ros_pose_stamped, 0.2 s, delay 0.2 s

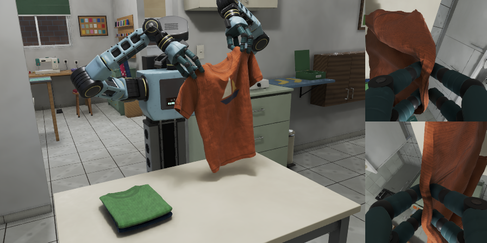R 459 -87 421, 56 48 -68, -83 24 -51, 0, tips 18 -5 132, 19 9 131, -19 9 132, -19 -6 133. L 461 106 488, 58 -7 -81, 79 30 54, 0, tips 18 8 132, 19 -7 133, -19 -6 133, -19 9 133. Base. Camera 1395 -575 548, -87 40 -27, 42 90 -4
right_pose: {position: {x: 0.4593, y: -0.0873, z: 0.4213}, orientation: {x: -0.616, y: 0.677, z: -0.010, w: 0.403}}
right_gripper: {position: 0.0000}
right_thumb: {thumb_x: 0.0183, thumb_y: -0.0054, thumb_z: 0.1316}
right_index: {index_x: 0.0186, index_y: 0.0092, index_z: 0.1313}
right_middle: {middle_x: -0.0186, middle_y: 0.0089, middle_z: 0.1324}
right_ring: {ring_x: -0.0186, ring_y: -0.0061, ring_z: 0.1328}
left_pose: {position: {x: 0.4606, y: 0.1060, z: 0.4880}, orientation: {x: 0.573, y: 0.759, z: 0.156, w: 0.267}}
left_gripper: {position: 0.0000}
left_thumb: {thumb_x: 0.0178, thumb_y: 0.0077, thumb_z: 0.1319}
left_index: {index_x: 0.0186, index_y: -0.0075, index_z: 0.1331}
left_middle: {middle_x: -0.0186, middle_y: -0.0059, middle_z: 0.1329}
left_ring: {ring_x: -0.0186, ring_y: 0.0091, ring_z: 0.1325}
base: {forward: 0.0000, left: 0.0000, turn_left: 0.000}

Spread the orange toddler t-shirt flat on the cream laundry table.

right_pose: {position: {x: 0.4539, y: -0.0939, z: 0.4506}, orientation: {x: -0.659, y: 0.665, z: -0.074, w: 0.345}}
right_gripper: {position: 0.0004}
right_thumb: {thumb_x: 0.0185, thumb_y: 0.0230, thumb_z: 0.1112}
right_index: {index_x: 0.0186, index_y: -0.0317, index_z: 0.1000}
right_middle: {middle_x: -0.0186, middle_y: -0.0334, middle_z: 0.0986}
right_ring: {ring_x: -0.0186, ring_y: 0.0363, ring_z: 0.0969}
left_pose: {position: {x: 0.4542, y: 0.1155, z: 0.4860}, orientation: {x: 0.636, y: 0.704, z: 0.143, w: 0.281}}
left_thumb: {thumb_x: 0.0185, thumb_y: -0.0231, thumb_z: 0.1117}
left_index: {index_x: 0.0186, index_y: 0.0356, index_z: 0.0980}
left_middle: {middle_x: -0.0186, middle_y: 0.0364, middle_z: 0.0981}
left_ring: {ring_x: -0.0186, ring_y: -0.0324, ring_z: 0.0998}
base: {forward: -0.0001, left: 0.0001, turn_left: 0.000}
